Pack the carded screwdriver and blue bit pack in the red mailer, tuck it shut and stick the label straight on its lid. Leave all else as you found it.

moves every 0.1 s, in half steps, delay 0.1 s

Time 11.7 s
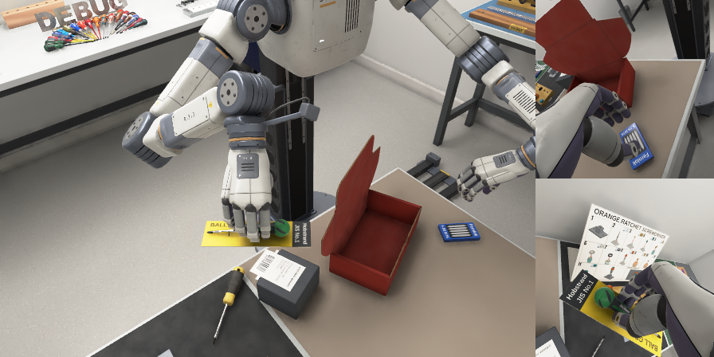C542 R489628371500600493492493401012t515532625i521559626m504559625r488554622l473555609e431626437 L620681432494599511599507485036t515479624i521428625m504428625r488427622l473425609e638631499

B497541434
B495538436
Rm500498500r500497499 B494533440
B493530443
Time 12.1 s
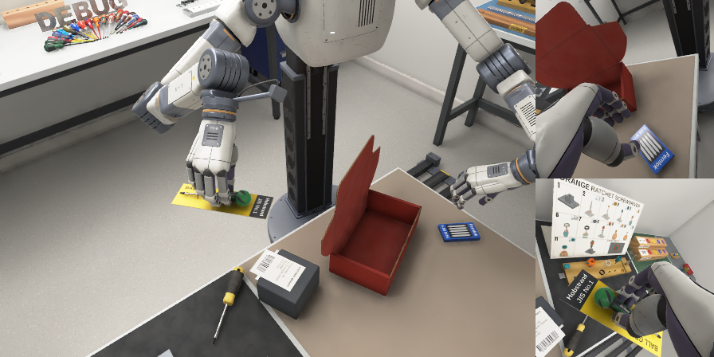C542 R473628391498600493473493404012t515532625i521559626m504560625r488554622l473555609e429626467 L613681425497599512594507466036t515479624i521428625m504428625r488427622l473425609e644631487

B493526448
B492523452
B492519456
B494516461
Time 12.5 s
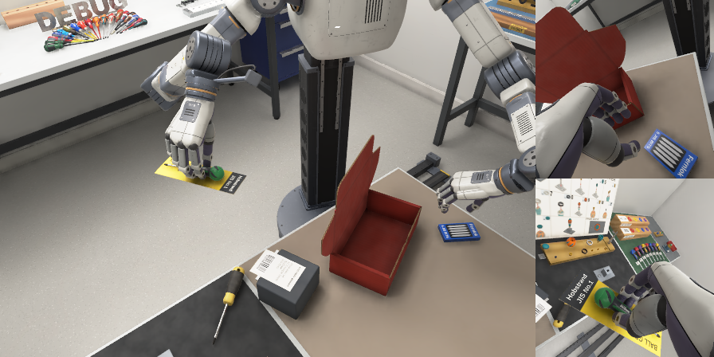C542 R461628408497600494460493409012t515533625i521559626m504560626r487554622l473555609e429626486 L605681422498599513588507454036t515479624i521428625m504428625r488427622l473425609e645631480

B494514466
B494511471
B495509475
B496507481
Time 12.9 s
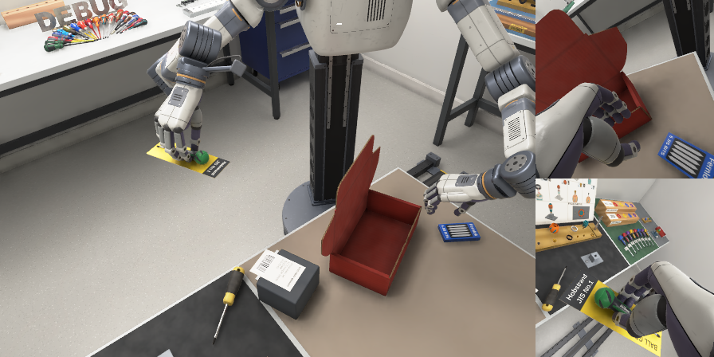C542 R453628422497600494450493413012t515533625i521559626m504560626r487554622l473555609e429626506 L597681421500599513583507444036t515479624i521428625m504428625r488427622l473425609e643631473

B498505486
B499503491
hold
hold
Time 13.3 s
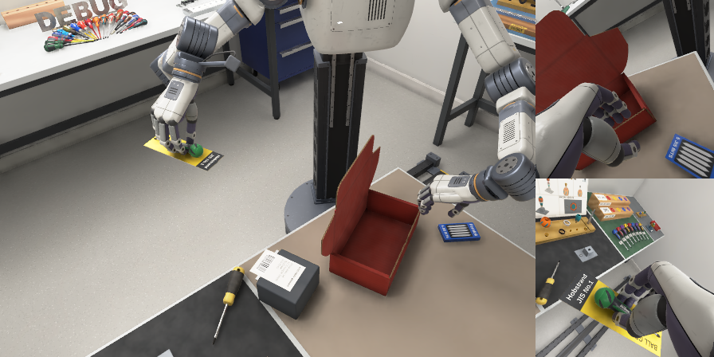C542 R450628426496600494448493415012t515533625i521559626m504560626r487554622l473555609e429626511 L595681420500599513581507442036t515479624i521428625m504428625r488427622l473425609e642631471

hold
Rt500520493i499486495m500497499r500496498 L472502499
L443504497
L435508498500502500500
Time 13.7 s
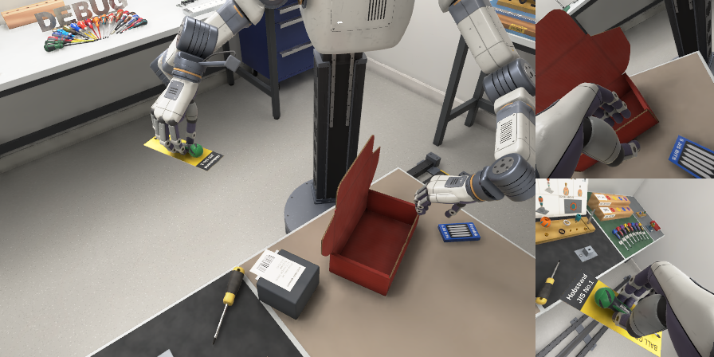C542 R450628426496600494448493415012t515533625i520559626m504559625r487554622l473555609e429626510 L590682420500599513581507442036t515479624i521428625m504428625r488427622l473425609e639631470

L447514498
L466524498
L482534499t500499500r500503500l500503500
L494550501t500494499i500503499m500502499
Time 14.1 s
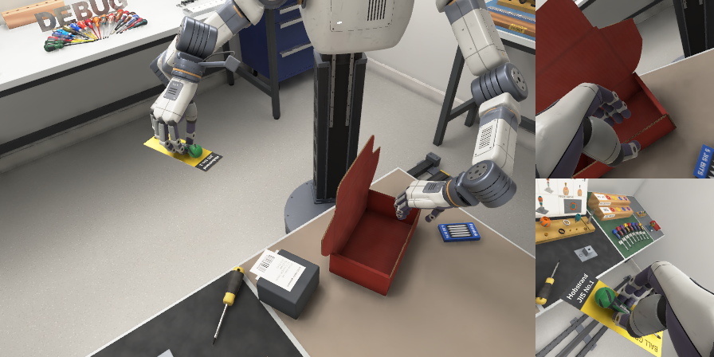C542 R450628426496600494448493415012t515533625i520559626m504559625r487554622l473555609e429626510 L582686420500599513581507441036t515479624i521428625m504428625r488428622l473426609e632632468

L498560500t500495500i500505500m500505500r500505500l500504500
L500556500t500496500l500504500
L500542500t500498501m500504501
Rt500521493i500485495 L500524502t500495499m500501499
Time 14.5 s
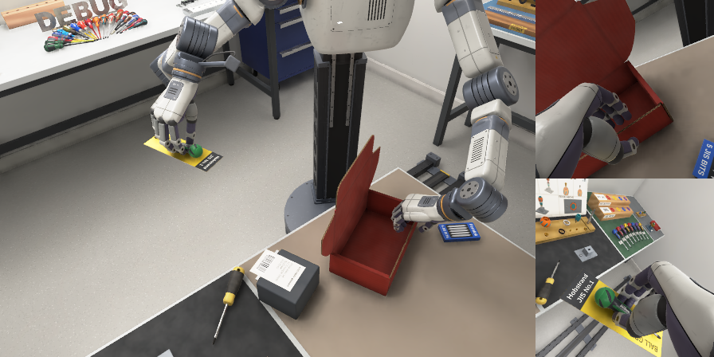C542 R450628426496600494448493415012t515533625i520559626m504559625r487554622l473555609e429626510 L582696420500599513581507441027t515474624i521432625m504432625r488432622l472430609e629634468

L500508500t500501500m500501500
Lt499500500i500501500
Lt500497500i500505500m500504500r500505500l500505500
Lt500496500m500505500
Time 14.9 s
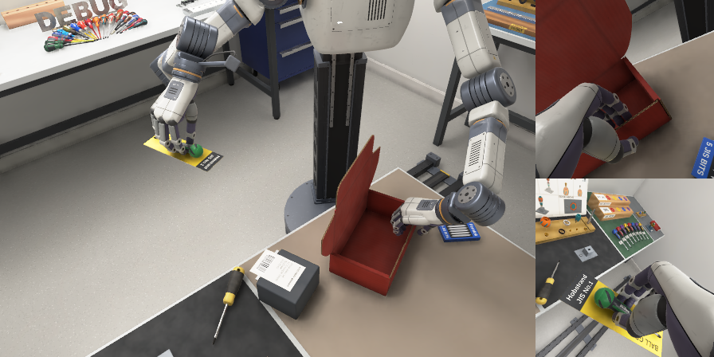C542 R450628426496600494448493415012t515532625i521559626m504559625r487554622l473555609e429626510 L581698420500599513581507441023t515472624i521434625m504434625r488434622l472432609e627634469

Lt500496500i500505500m500505500r500505500l500505500
Lt500497500i500505500m500505500r500505500l500506500
Lt500497500i500505500m500505500r500505500l500505500
Lt500496500i500505500m500505500r500505500l500506500
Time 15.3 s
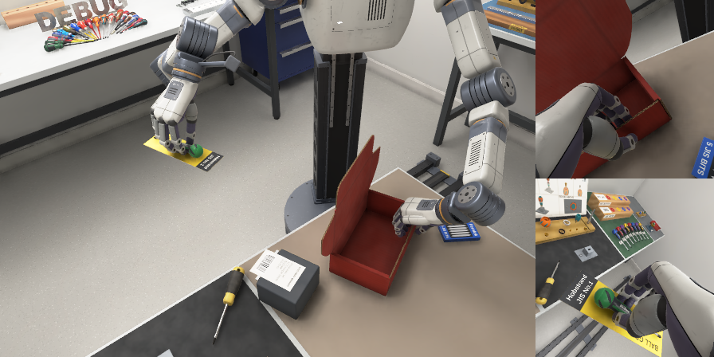C542 R450628426496600494448493415012t515532625i521559626m504559625r487554622l473555609e429626510 L581698420500599512581507441012t515467624i521441625m504441625r488441622l472440609e627634469

Lt500496500i500505500m500505500r500505500l500506500
Lt500496500i500505500m500505500r500505500l500506500
Lt500496500i500506500m500505500r500506500
Lt500496500i500504500m500504500r500504500
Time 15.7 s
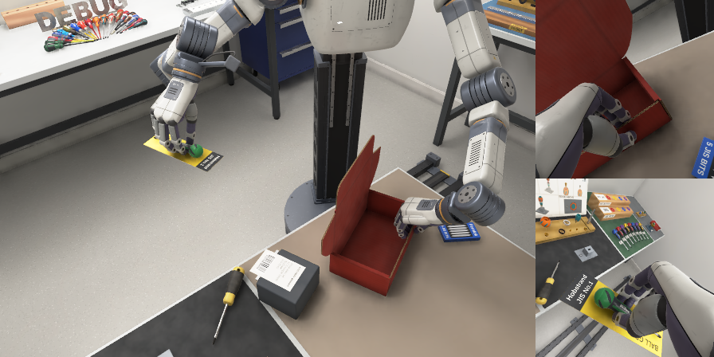C542 R450628426496600494448493415012t515532625i521559626m504559625r487554622l473555609e429626510 L581698420500599513581507441002t515463624i521446626m504447625r488447622l472447609e627634469

Lt500498500i500500499
L501500504500494498500t500493498i499505498m500501499r500505500l501504500
L500500510500486498500t501486494i499509496m500503497
L496500520500476500500t502480492i499512496m500505497r501504498
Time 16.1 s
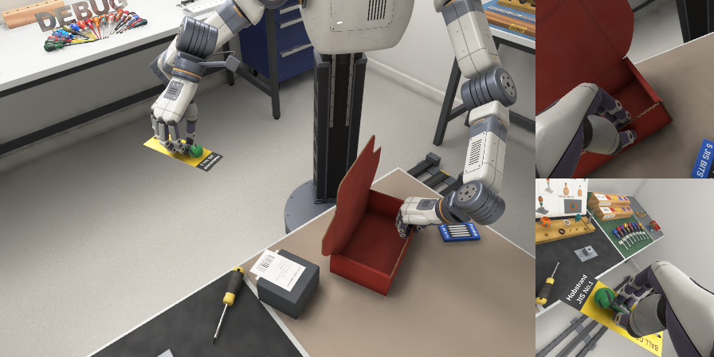C542 R450628425497600494448493415012t515532625i521559626m504559625r487554622l473555609e429626510 L581698421501599513583507445000t515462624i521448625m504448625r487450623l472450610e629635470

L493500527500468502500r501505497
L490500529500464500500
L489500528500462500500i499511495r500503499
L487500526500462500500e542524549
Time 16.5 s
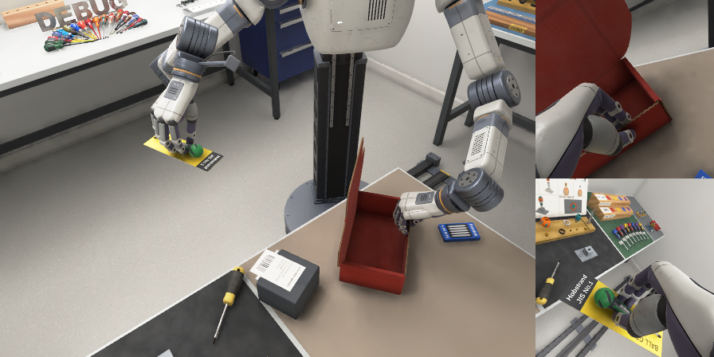C542 R450628426497600494448493415012t515532625i521559626m504559625r487554622l473555609e429626510 L579698426498599512594506466000t515461624i521448626m504449625r487451622l473451609e638642480

L487500526500462500500
L485500526500462500500
L483500525500462502500i500511496r501504498
L479500523500462502500
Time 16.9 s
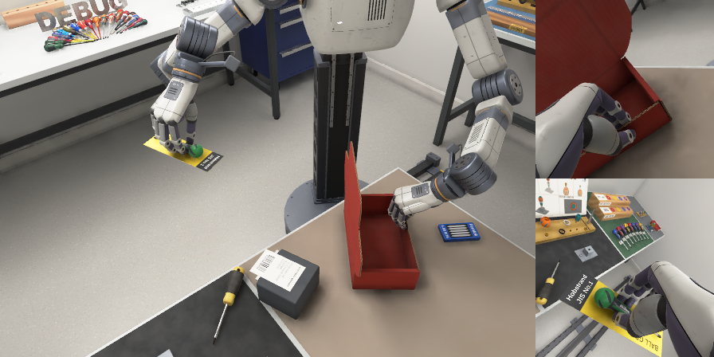C542 R450628426497600494448493415012t515532625i521559626m504559625r487554622l473555609e429626510 L576698431494599511599507492000t515461624i520448625m504449625r487451622l473451609e645647490

L480500521500464500500
L478500520500464500500
L476500518500462500500
L474500518500462500500
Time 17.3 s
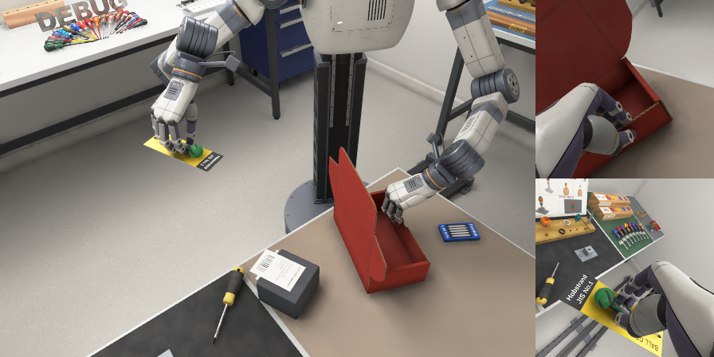C542 R450628426497600494448493415012t515532625i521559626m504559625r487554622l473555609e429626510 L572698435491599509598507519000t516461624i522448626m504449625r487451622l473451609e647650498

L475500516500462500500
L473500513500462500500
L471500511500464500500
L471500511500464500500
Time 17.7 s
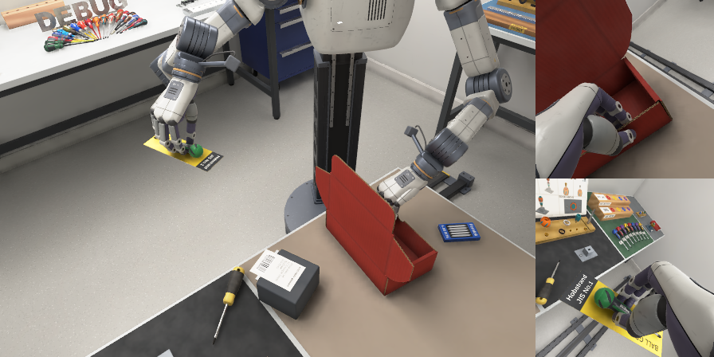C542 R450628426496600494448493415012t515532625i521559626m504559625r487554622l473555609e429626510 L566698438489599507590507544000t516461624i522448626m504449625r487451622l473451609e646654506

Rt500520493i499485494 L472500509500462500500
L470500507498462500500
R504496501500498500500 L469500504498462500500
R516476503500484500500 L469500502500462500500
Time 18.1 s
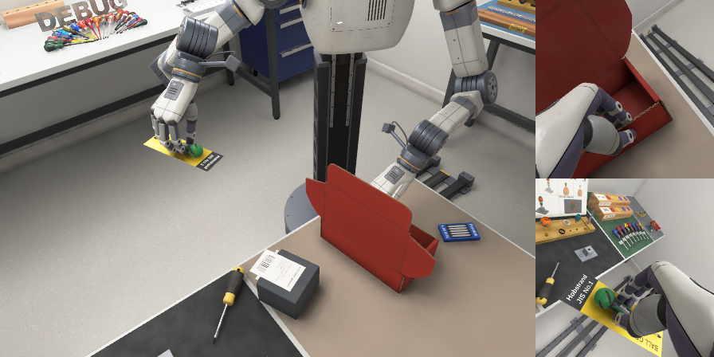C542 R450628426496600494448493415012t515532625i520559626m504559625r487554622l473555609e429626510 L561698439488599504577507563000t516461624i522448626m504449625r487451622l473451609e642658511

R534460504500470500500 L469500500500462500500
R560488507500464500500 L472500499500462500500
R581532511500466500500 L472500497500462498500t500481492m501503499r501504498e449516523
R589566513500468500500 L473500493500462498500e457510510
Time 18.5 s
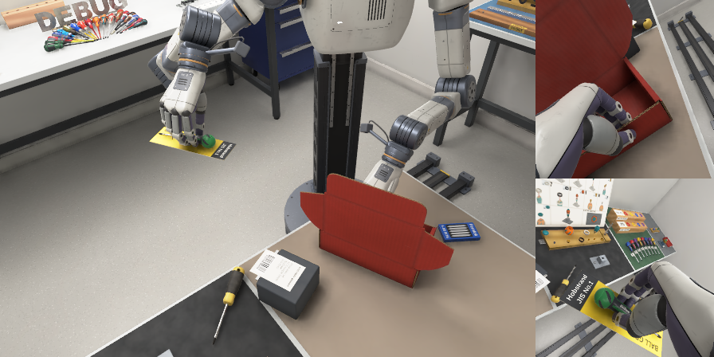C542 R462627427498600494468493405012t515532625i520559626m504559625r487554622l473555609e430626509 L554698439487599500555507583000t516461624i522448626m504449625r487451622l473451609e629664519

R585576512500472500500 L471500490500464500500e461506501
R583582512500476498500 L471500490500464500500e462506499
R583582512500478498500 L471500490500462500500e460504494
R581582511500478500500 L472500487498462500500e459502490
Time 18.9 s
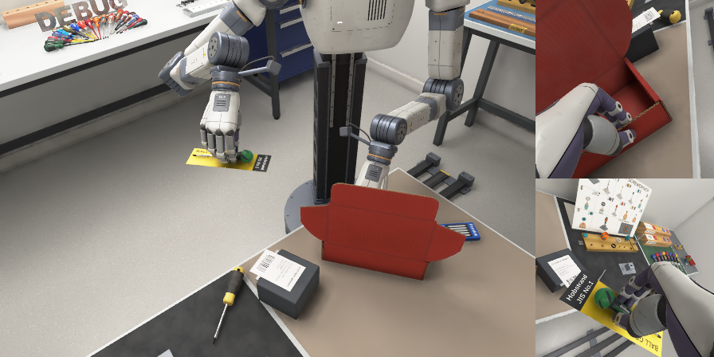C542 R479643429499600494486493401012t515532625i520559626m504559625r487554622l473555609e435635513 L548698437488599497531506595000t515461624i522448626m505449625r487451622l473451609e621665519

R583580512500478500500 L474500485498464500500e452502495
R587578512500476498500 L480500488500472500500e458502496
R583570512500476498500 L487500491500480498500t500485495i499508497m500502499e473500493
R555544508498484500500 L495500495t500495499i499503499m500501500r500501499
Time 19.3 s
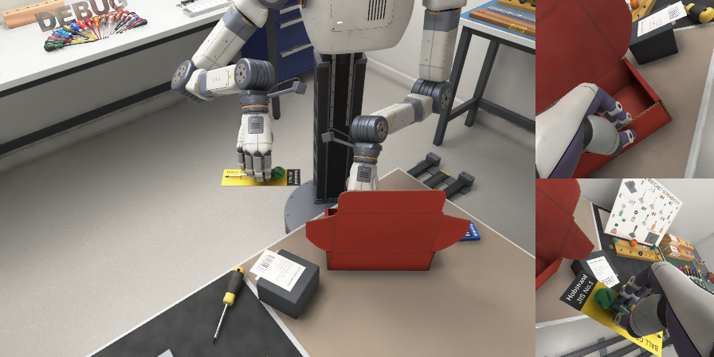C542 R496659432500600494502494400012t515532625i520559626m504559625r487554622l473555609e441642515 L544698434489599494511507599000t515462624i522448626m505449625r487451622l473451609e613665517

L498502498500496500500t500501500i500499500m500499500r500499500l500499500
Lt500503500i500497500m500497500r500497500l500496500
Lt500504500i500495500m500494500r500495500l500495500
Lt500511500i500488499m500488500r500483501l500486500
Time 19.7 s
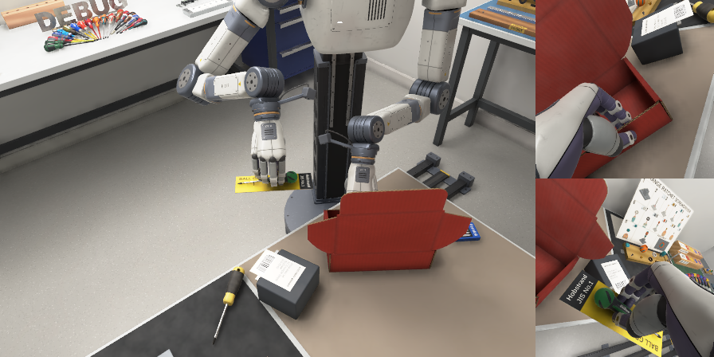C542 R499661432500600493505493400012t515532625i520559626m504559625r487554622l473555609e442643516 L544698434489599494509507599004t515465624i521446626m504446625r487448622l473448609e612665517

Lt500508500r500486500
R500500500 Lt500503500i500493500r501491499
L500498500t500501500i500496500m500496500r501496499l500492500
L500488500t500504500i500495500m500494500r500495500l500492500
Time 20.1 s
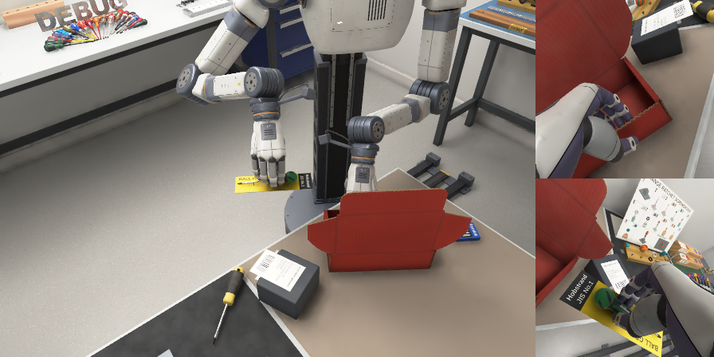C542 R499661432500600493505493400012t515532625i520559626m504559625r487554622l473555609e442643516 L544698434489599494509507599021t515472625i521435625m504436625r488435621l473435609e612665517

L500472500
L500448500r500497500e503496482
Rt500519494m500497498r501497499 L500432500500502500500t500504500i500496500m500496500r500496500l500496500e518490461
L508440500500514498500t500515500i500485500m500485500r500487500l500485500e537488456
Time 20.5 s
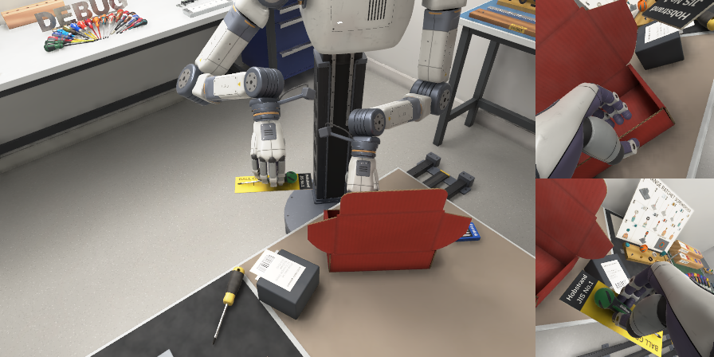C542 R499661432500600493505493400012t515532625i520559626m504559625r487554622l473555609e442643516 L544689434489599494510507599031t515476624i521430625m504430625r487430622l473428609e614664514

R502496498 L521456496500528498500t500526500i500474500m500477500r500477500l500478498
R523470494 L538472495501536496500t500532498i499471500m500469500r501473501l500476495
R551442489 L554478494499536496500t500524498m500476500r500478500l500485494
R581448483500502500500 L571486491498536498500r500488499l499489494
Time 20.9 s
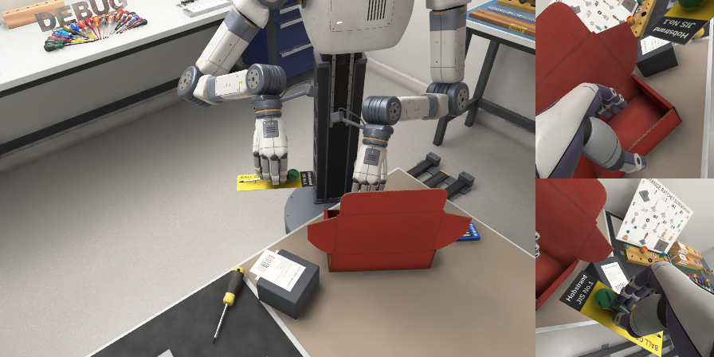C542 R503655431500600493505493400012t515532625i520558626m504559625r487554622l473555609e446645509 L551682433491599496532507595095t515508624i521399625m504398626r488401623l473402606e626661507

R600476478 L581492489500536498500i500496498r500492499
R611502474m500498500 L592494489500538498500i500497499
R611516474 L600498490500538498500
R608530476 L606502490500536498500l500499500
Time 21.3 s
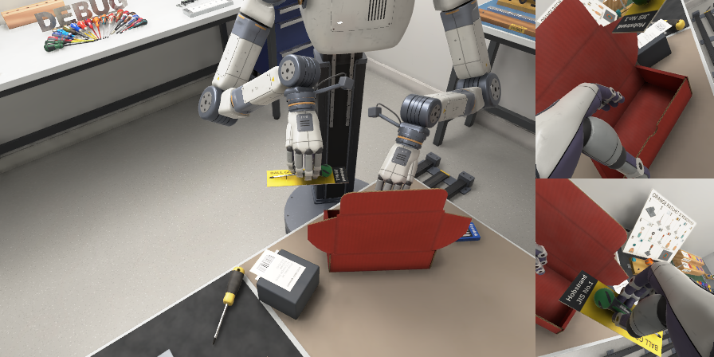C542 R524654426500600493504493400012t515532625i520558626m504559625r487554622l473555609e464651493 L569680431492600498555506583096t515513623i521394624m504394626r488393622l472396602e647654505

R606540477500502500500 L610508488500536498500
R600548478 L608512488498536498500
R596554478 L606514488498536498500
R590564478e563510490 L600518488501538496500
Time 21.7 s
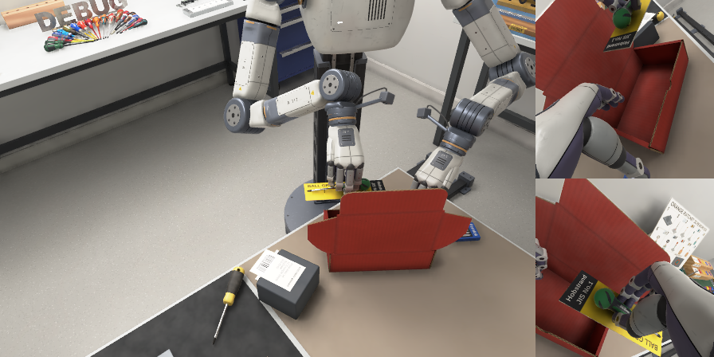C542 R545663421500600493503493400012t515532625i520558626m504559625r487554622l473555609e482655488 L591683429494600499575506566096t515513623i521394624m504394626r488393622l472395602e666642506

R583572479e556508494 L594522489501538496500
R567584480498502500500e544510504 L581524493500536498500
R550594483 L568526495498536498500
R527598487 L550522495498538498500
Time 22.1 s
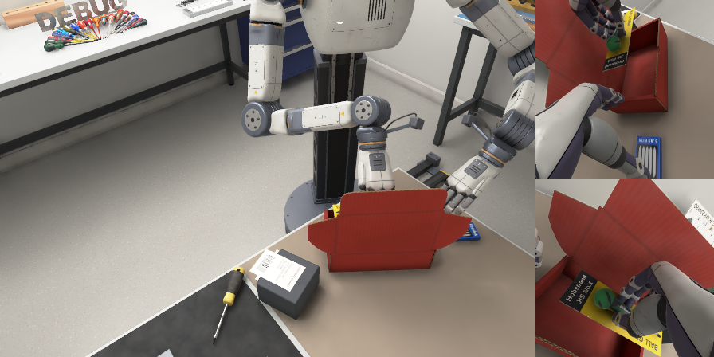C542 R560680417499600493502493400012t515532625i520558626m504559625r487554622l473555609e492657488 L608687427496600500589504545096t515513623i521394624m504394626r488393622l472395602e673635506

R508596489 L531518498499538496500
R498590491 L517514497501538496500
R497582493 L511514498501538496500
R499568496 L506514499499536496500
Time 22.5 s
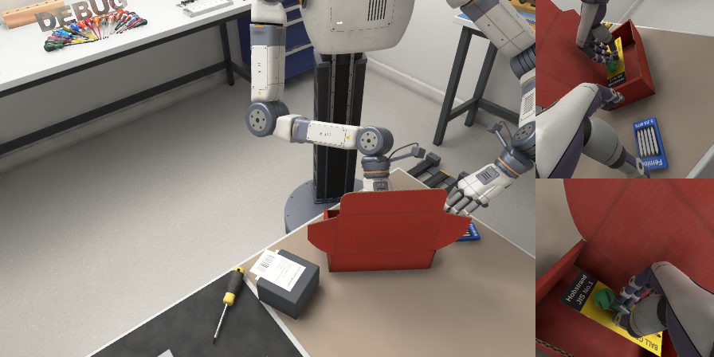C542 R561696415499600493502493400012t515532625i520558626m504559625r487554622l473555609e493659491 L613690426498600500597502523096t515513623i521394624m504394626r488393622l472395602e672634503

R498556498e499502504 L508514501499536496500
R498536498 L504508501500524498500
R499520496t501516495i500489496m500498499r500498499
R500510498t500506499i500496499m500499500r500499500
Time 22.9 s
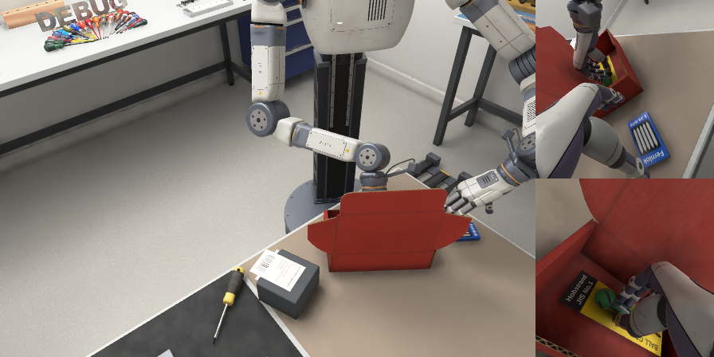C542 R561707414500600493502493400012t515532625i520559626m504559625r487554622l473555609e493659492 L614693426500600500600500502096t515513623i521394624m504394626r488393622l472395602e669634497

Rt500499500i500501500m500501500r500501500l500501500
Rt500497500i499503500m500503500r500503500l500503500
Rt500495500i500505500m500505500r500505500l500506500
Rt500489499i500513499m500512500r500516500l499516500
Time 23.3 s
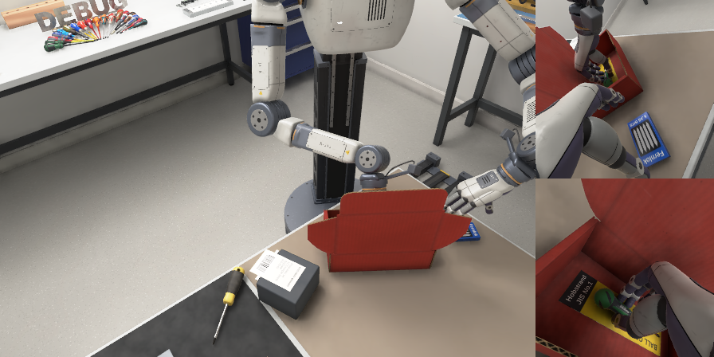C542 R561707414500600493502493400018t515529625i520562626m504562626r487557622l473558609e493659493 L614693426500600500600500502096t515513623i521394624m504394626r488393622l472395602e669634497

Rt500492499i501511499m500510500l500514500
Rt500496499i500507499r501510499l500511500
Ri500501500m500501500r500504500
hold
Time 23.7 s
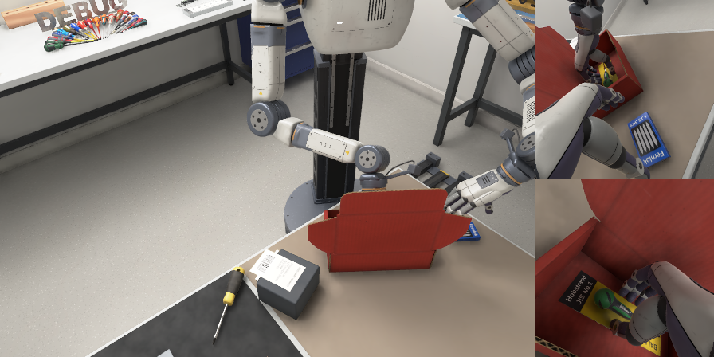C542 R561707414500600492502493400035t515521624i521572625m504572626r488571622l473573610e493659493 L614693426500600500600500503096t515513623i521394624m504394626r488393622l472395602e669634497

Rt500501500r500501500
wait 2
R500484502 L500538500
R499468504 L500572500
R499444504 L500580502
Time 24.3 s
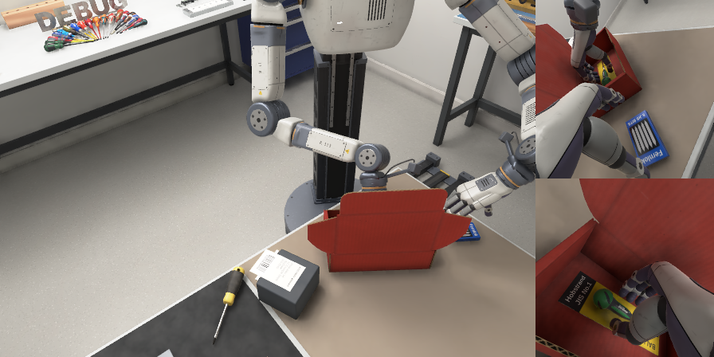C542 R561704415500600492502492400034t515522624i521571625m504571626r488572622l473573610e493659492 L614700426500600501600500503096t515513623i521394624m504394626r488393622l472395602e666636497

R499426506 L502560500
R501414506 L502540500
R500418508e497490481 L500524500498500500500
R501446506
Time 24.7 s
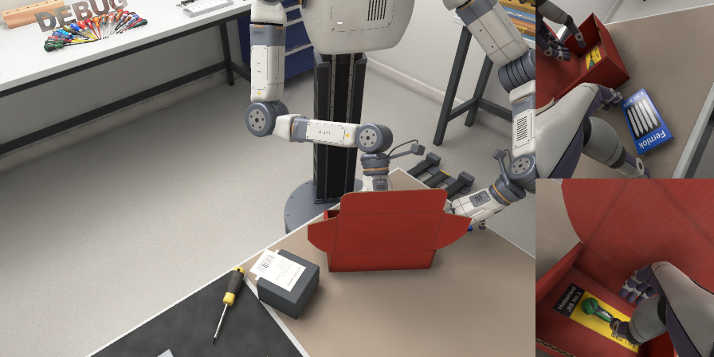C542 R561688416500600492502492400034t515522624i521571625m504571626r488572622l473573610e492658490 L614709426500600500600500503096t515513623i521394624m504394626r488393622l472395602e663639497

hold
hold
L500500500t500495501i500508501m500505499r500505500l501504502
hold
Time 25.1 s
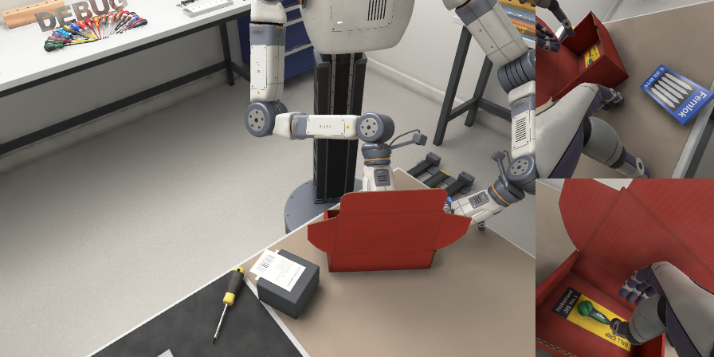C542 R561686416500600492502492400034t515522624i521571625m504571626r488572622l473573610e492658489 L614709426500600500600500503096t515512623i521397625m504395625r488394622l472396602e663639497

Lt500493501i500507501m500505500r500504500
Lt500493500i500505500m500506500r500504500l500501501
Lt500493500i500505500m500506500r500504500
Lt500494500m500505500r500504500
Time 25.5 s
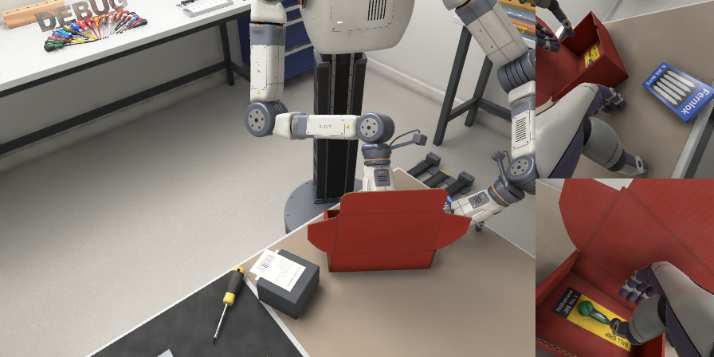C542 R561686416500600492502493400034t515522624i521571625m504571626r488572622l473573610e492658489 L614709426500600500600500503083t515502624i520406625m504403625r488400622l472399604e663639497

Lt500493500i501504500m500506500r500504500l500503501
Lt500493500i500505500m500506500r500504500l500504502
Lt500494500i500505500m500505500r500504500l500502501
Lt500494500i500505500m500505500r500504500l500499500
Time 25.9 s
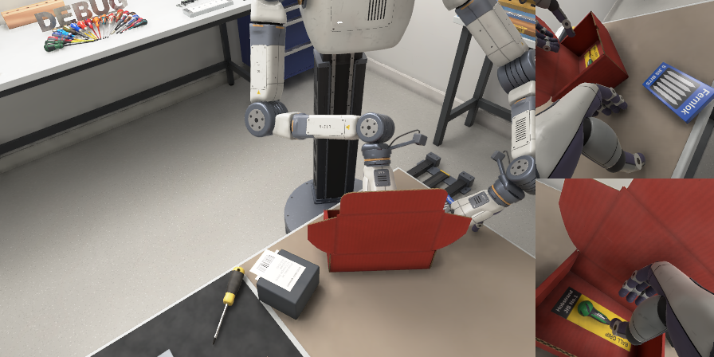C542 R561686416500600492502493400034t515522624i521571625m504571626r488572622l473573610e492658489 L614709426500600500600500503069t515494624i521412625m504409625r488405622l472402606e663639497

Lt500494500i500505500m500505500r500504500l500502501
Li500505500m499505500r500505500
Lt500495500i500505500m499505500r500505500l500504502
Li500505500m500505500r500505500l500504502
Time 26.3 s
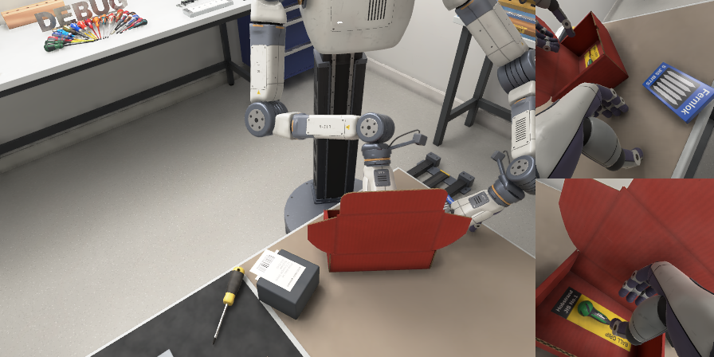C542 R561686416500600493502493400034t515522624i521571625m504571626r488572622l473573610e492658489 L614709426500600500600500503057t515488624i521418625m504415625r488411622l472404607e663639497

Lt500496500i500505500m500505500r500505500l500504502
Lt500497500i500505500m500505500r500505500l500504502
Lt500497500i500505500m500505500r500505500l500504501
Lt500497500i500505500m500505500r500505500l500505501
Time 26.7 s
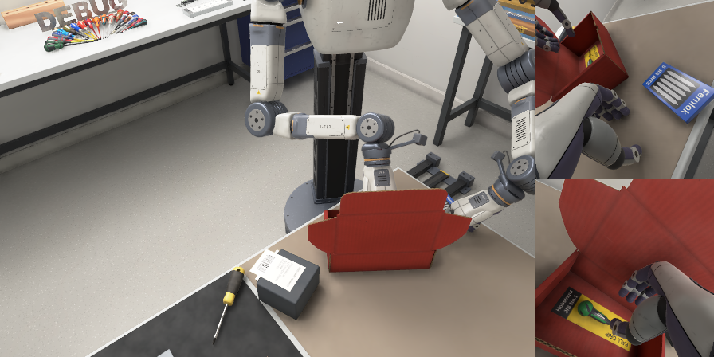C542 R561686416500600493502493400034t515522624i521571625m504571626r488572622l473573610e492658489 L614709426500600500600500503048t515485624i521423625m504421625r488416622l472409609e663639497

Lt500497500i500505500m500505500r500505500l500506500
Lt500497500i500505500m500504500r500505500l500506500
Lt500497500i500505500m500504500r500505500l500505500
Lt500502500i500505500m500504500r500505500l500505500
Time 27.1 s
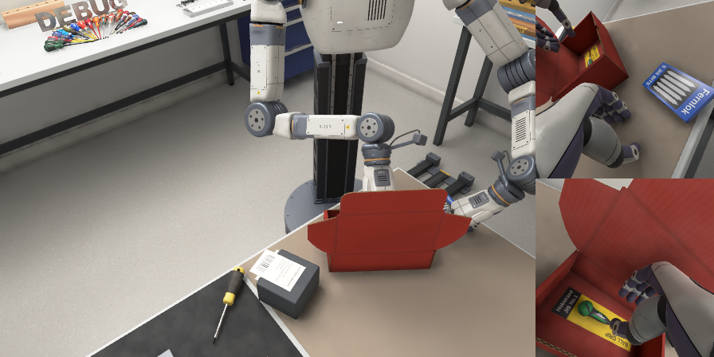C542 R561686416500600492502493400034t515522624i521571625m504571626r488572622l473573610e492658489 L614709426500600500600500503038t515481624i521430625m504427625r488423622l472417609e663639497

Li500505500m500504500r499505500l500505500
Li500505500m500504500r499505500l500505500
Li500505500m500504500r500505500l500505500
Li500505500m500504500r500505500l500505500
